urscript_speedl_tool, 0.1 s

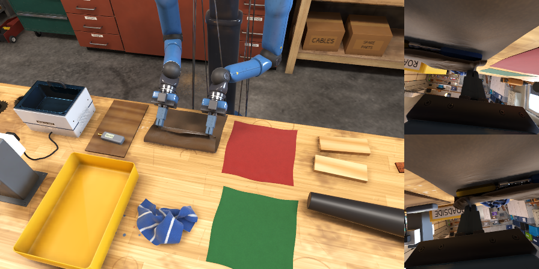R -205 859 750, -22 50 -84, 97 0 -25, 2. L -8 860 701, -22 50 -84, 97 1 -26, 2. Camera 1799, -3 78 62, 100 4 0

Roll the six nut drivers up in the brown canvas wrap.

speedl(in_tool([0.018, -0.010, -0.021, -0.02, -0.05, 0.01]), a=5) # right
rq_move(255) # right
speedl(in_tool([0.016, 0.008, -0.021, -0.01, -0.06, 0.02]), a=5) # left
rq_move(255) # left
